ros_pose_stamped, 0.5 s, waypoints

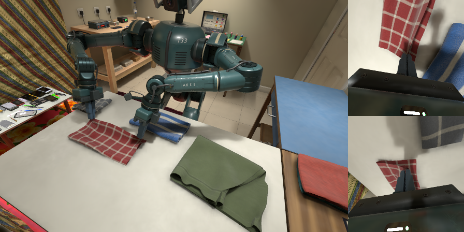R 510 -180 809, 31 17 -93, -95 4 -31, 2. L 509 65 810, 32 -16 -93, -95 -7 -31, 1. Base. Camera 889 336 1275, -73 -27 -62, -40 91 7
right_pose: {position: {x: 0.5103, y: -0.1803, z: 0.8092}, orientation: {x: -0.690, y: 0.701, z: -0.049, w: 0.174}}
right_gripper: {position: 0.0018}
left_pose: {position: {x: 0.5091, y: 0.0654, z: 0.8099}, orientation: {x: -0.712, y: 0.679, z: -0.174, w: 0.050}}
left_gripper: {position: 0.0013}
base: {forward: 0.0000, left: 0.0000, turn_left: 0.000}

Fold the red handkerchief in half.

right_pose: {position: {x: 0.5025, y: -0.1811, z: 0.7887}, orientation: {x: -0.694, y: 0.703, z: -0.032, w: 0.155}}
right_gripper: {position: 0.0033}
left_pose: {position: {x: 0.5017, y: 0.0662, z: 0.7895}, orientation: {x: -0.712, y: 0.683, z: -0.159, w: 0.033}}
left_gripper: {position: 0.0031}
